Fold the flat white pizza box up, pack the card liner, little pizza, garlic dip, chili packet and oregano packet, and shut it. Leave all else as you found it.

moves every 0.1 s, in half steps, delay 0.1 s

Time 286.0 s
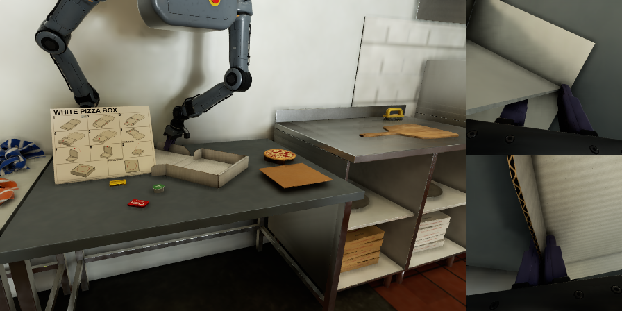C518 R414611610460591512457493410009e504517563 L337608544493594466440523577040e337481528

hold
R547514538
R547514538
hold
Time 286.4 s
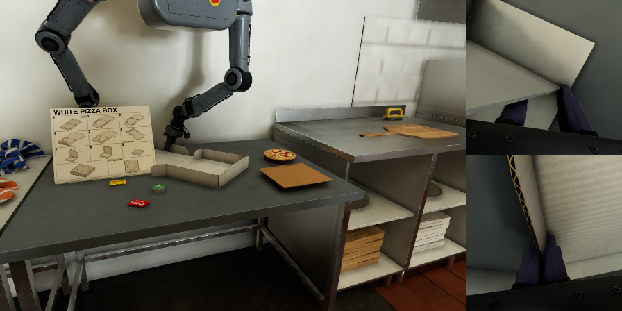C518 R414611609460591512457493410009e505517563 L337608544493594466440523577040e337481528

R549514539
R550514537 L455502450
hold
R550514537
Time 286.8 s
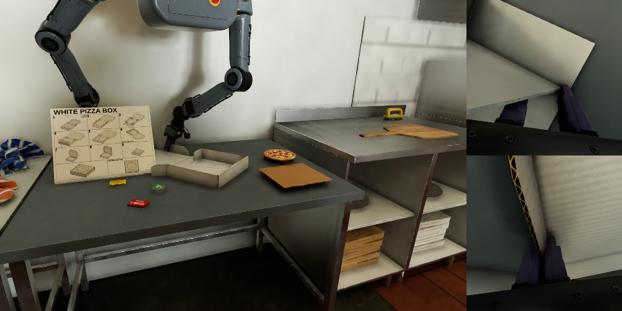C518 R414611609460591512457493410009e505517563 L337608544493594466440523577040e337481528

hold
R550514537
hold
hold
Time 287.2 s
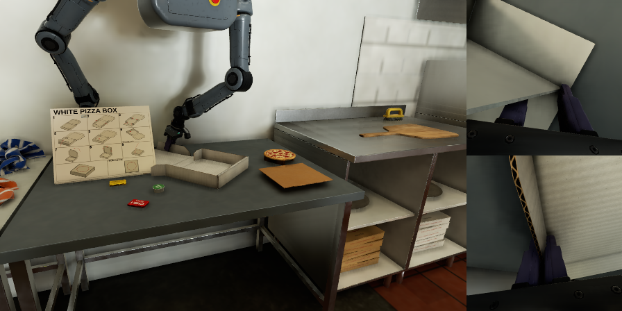C518 R414611609459591512457493410009e505517562 L337608544493594466440524577040e337481528

hold
hold
hold
hold
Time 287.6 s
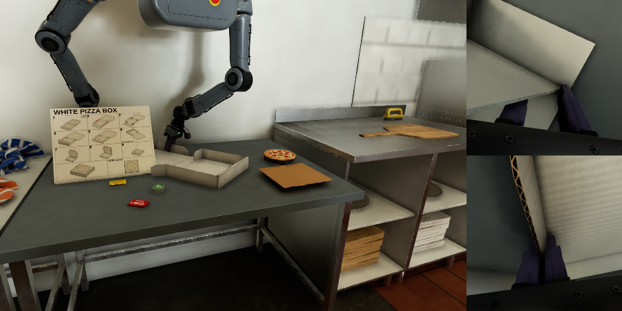C518 R415611609460591512457493410009e505517562 L337608544493594466440524577040e337481528

hold
hold
hold
hold
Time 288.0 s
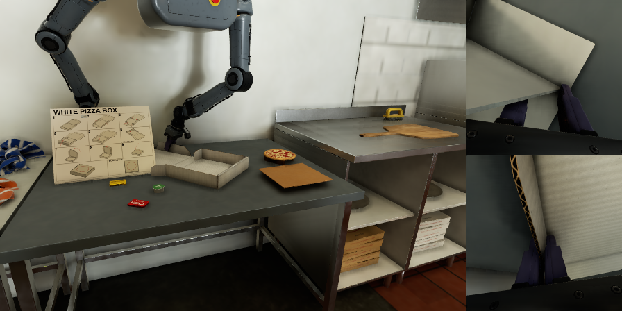C518 R415611609460591512457493410009e505517562 L337608544493594466440524577040e337481528

hold
hold
hold
hold
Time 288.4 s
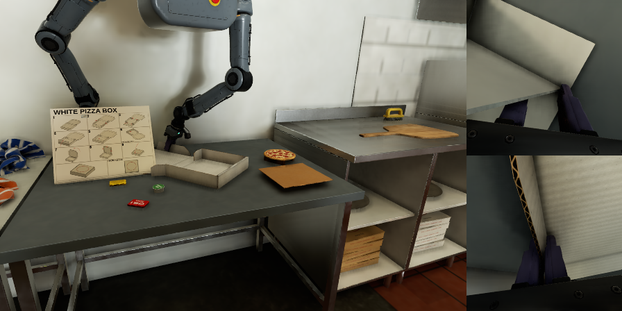C518 R415611609460591512457493410009e505517562 L337608544493594466440524577040e337481528

hold
hold
hold
hold
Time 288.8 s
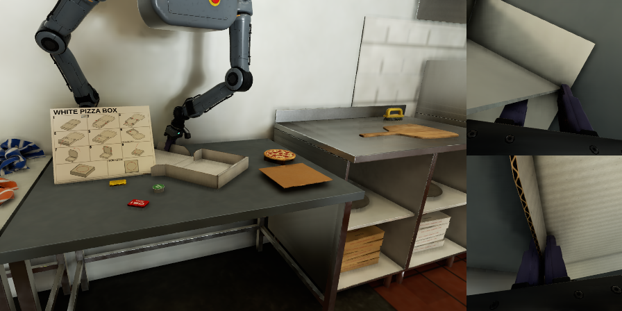C518 R415611609460591512457493410009e505517562 L337608544493594466440524577040e337481528

hold
hold
hold
hold
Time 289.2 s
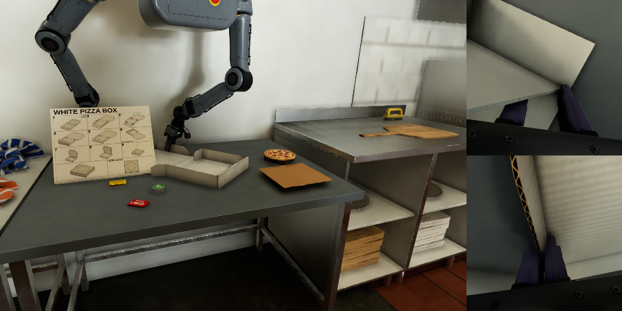C518 R415611609460591512457493410010e505517562 L337608544493594466440524577040e337481528

hold
hold
hold
hold
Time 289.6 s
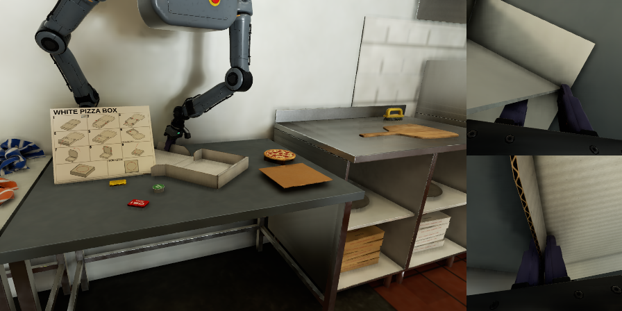C518 R415611609460591512457493410009e505517562 L337608544493594466440524577040e337481528

hold
hold
hold
hold
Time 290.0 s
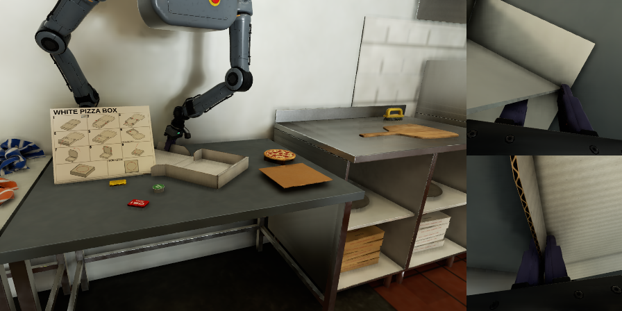C518 R415611609460591512457493410010e505517562 L337608544493594466440524577040e337481528

hold
hold
hold
hold
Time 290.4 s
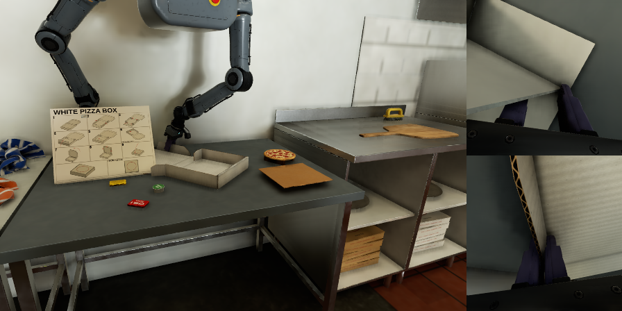C518 R415611609460591512457493410009e506517562 L337608544493594466440524577040e337481528

hold
hold
hold
hold
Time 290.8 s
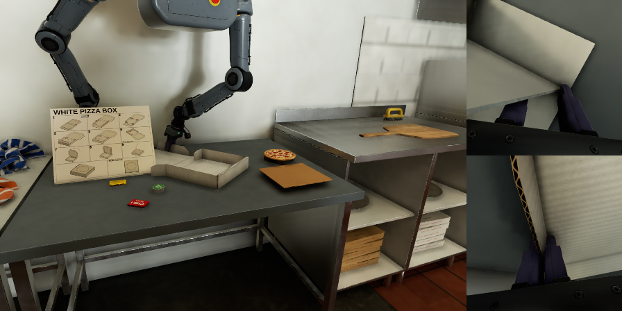C518 R415611609460591512457493410009e505517562 L337608544493594466440524577040e337481528

hold
hold
hold
hold
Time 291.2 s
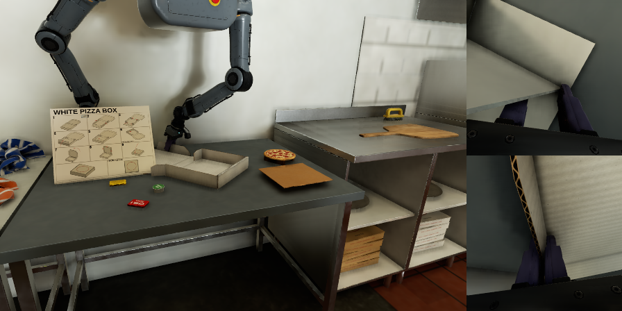C518 R415611609460591512457493410009e505517562 L337608544493594466440524577040e337481528

hold
hold
hold
hold
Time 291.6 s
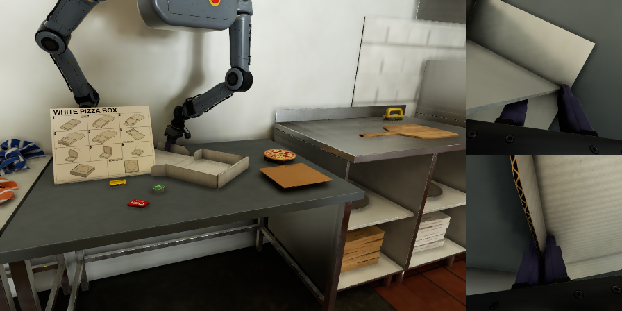C518 R415611609460591512457493410009e505517562 L337608544493594466440524577040e337481528

hold
hold
hold
hold
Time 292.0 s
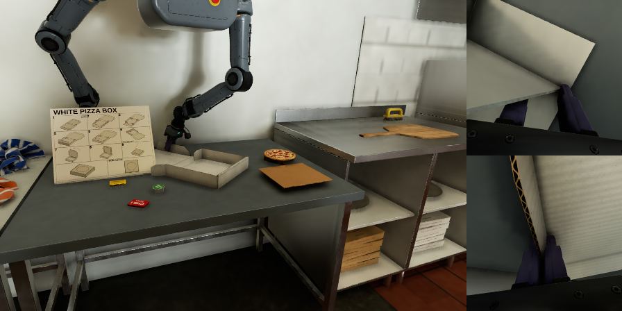C518 R415611609460591512457493410009e505517562 L337608544493594466440524577040e337481528

hold
hold
hold
hold
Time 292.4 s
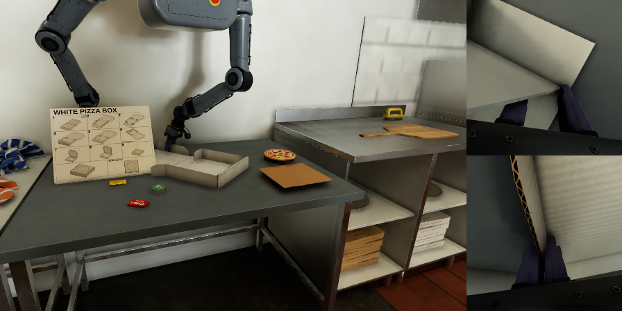C518 R415611609460591512457493410009e505517562 L337608544493594466440524577040e337481528

hold
hold
hold
hold
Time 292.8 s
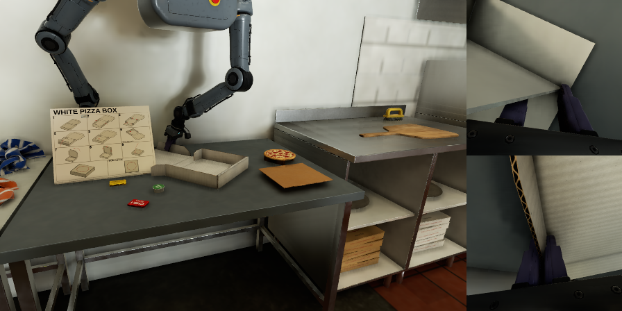C518 R415611609460591512457493410009e506517562 L337608544493594466440524577040e337481528

hold
hold
hold
L455500450
R548516540
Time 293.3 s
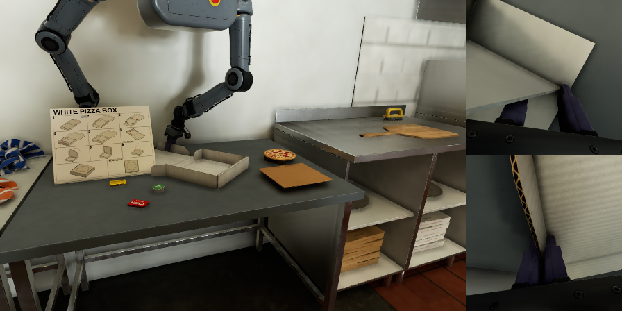C518 R415611609460591512457493410009e505517562 L337608544493594466440524577040e337481528

hold
hold
hold
hold
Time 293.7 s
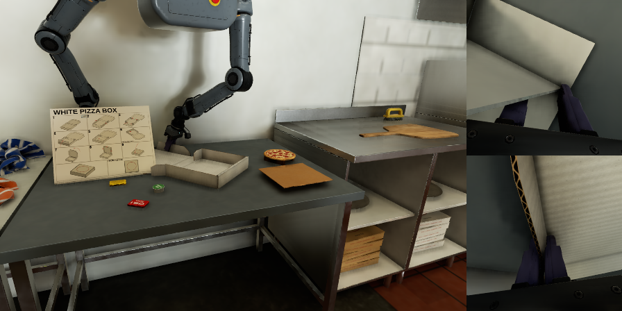C518 R415611609460591512457493410010e505517562 L337608543493594466440523577040e337481527

hold
hold
L452502451
hold
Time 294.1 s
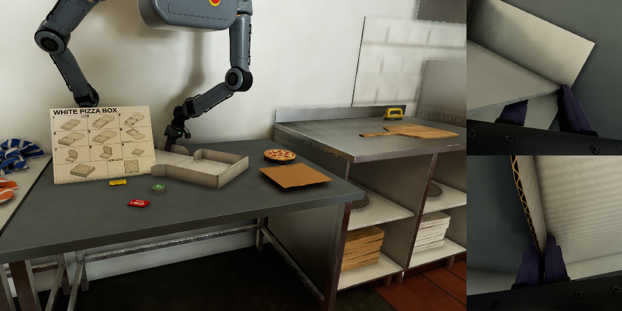C518 R415611609460591512457493410010e505517562 L337608543493594466440523577040e337481527

hold
hold
hold
hold
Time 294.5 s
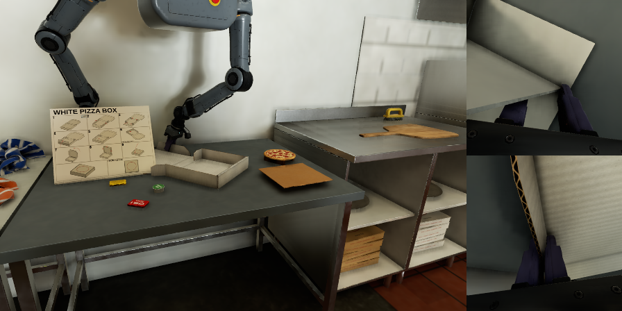C518 R415611609460591512457493410010e505517562 L337608543493594466440524577040e337481527

hold
hold
hold
hold
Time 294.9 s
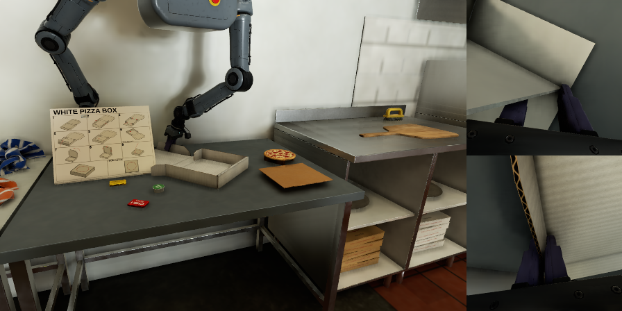C518 R415611609460591511457493410010e505517562 L337608544493594466440524577040e337481527

hold
hold
hold
hold
